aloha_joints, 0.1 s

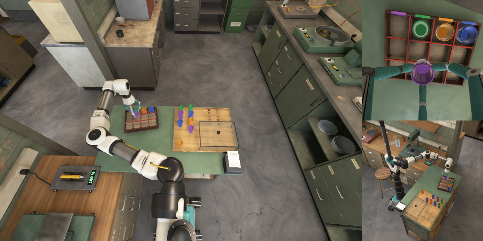R joints 86 18 89 69 -86 -91 105, 360 -712 142, -1 1 -100, -98 20 1, 38, tips 0 -25 199, 22 13 199, -22 13 199. Torso joints 468. Base. Head -88 58. Camera -19 -79 1079, 2 -52 -85, -100 -3 0
[1.509, 0.316, 1.556, 1.207, -1.509, -1.586, 1.825, 0.22, 0.000, -0.025, 0.199, 0.022, 0.013, 0.199, -0.022, 0.013, 0.199, 0.468, 0.000, 0.000, 0.000, -1.537, 1.013]

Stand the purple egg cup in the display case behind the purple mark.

[1.500, 0.453, 1.550, 0.846, -1.485, -1.563, 2.049, 0.13, 0.000, -0.011, 0.195, 0.003, 0.002, 0.192, -0.002, 0.000, 0.192, 0.468, 0.000, 0.000, 0.000, -1.536, 1.013]
